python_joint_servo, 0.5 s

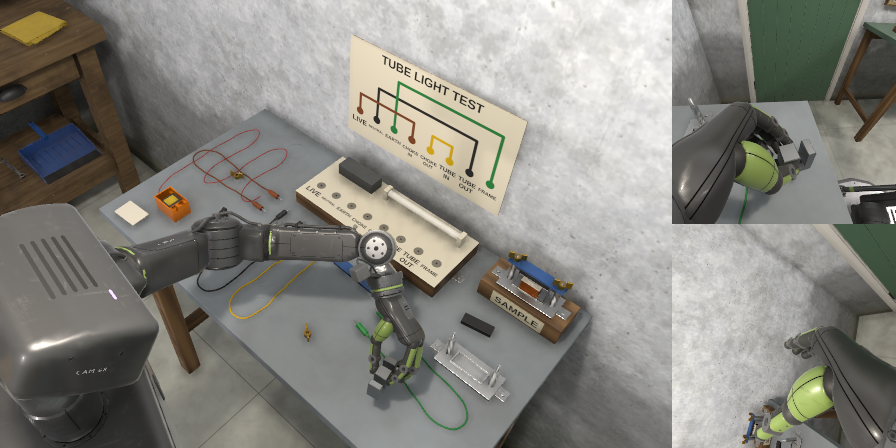R joints 3 41 45 133 -118 77 -75, 431 -391 375, 75 66 -7, 60 -72 -35, 96, tips 15 -12 123, 21 106 124, 4 106 125, -13 107 122, -28 104 102. L joints 53 28 -55 76 103 -75 -17, 451 35 97, -57 -30 -77, -46 89 0, 18, tips 16 -30 124, 21 -64 126, 4 -64 126, -13 -63 122, -28 -59 109. Torso joints 450. Base. Camera 137 -351 1048, 32 58 -75, 88 -48 1
right.servo_j([0.050, 0.723, 0.782, 2.317, -2.056, 1.337, -1.307])
right.gripper.move(0.096)
right.move_thumb(0.015, -0.012, 0.123)
right.move_index(0.021, 0.106, 0.124)
right.move_middle(0.004, 0.106, 0.125)
right.move_ring(-0.013, 0.107, 0.122)
right.move_little(-0.028, 0.104, 0.102)
left.servo_j([0.918, 0.483, -0.956, 1.327, 1.806, -1.308, -0.296])
left.gripper.move(0.018)
left.move_thumb(0.016, -0.030, 0.124)
left.move_index(0.021, -0.064, 0.126)
left.move_middle(0.004, -0.064, 0.126)
left.move_ring(-0.013, -0.063, 0.122)
left.move_little(-0.028, -0.059, 0.109)
torso.move(0.450)
base.move(0.000, 0.000, 0.000)

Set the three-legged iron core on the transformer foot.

right.servo_j([0.051, 0.724, 0.782, 2.316, -2.055, 1.339, -1.306])
left.servo_j([0.931, 0.543, -0.942, 1.445, 1.667, -1.064, 0.055])
left.gripper.move(0.003)
left.move_thumb(0.016, -0.051, 0.117)
left.move_index(0.021, -0.050, 0.122)
left.move_middle(0.004, -0.057, 0.123)
left.move_ring(-0.012, -0.059, 0.121)
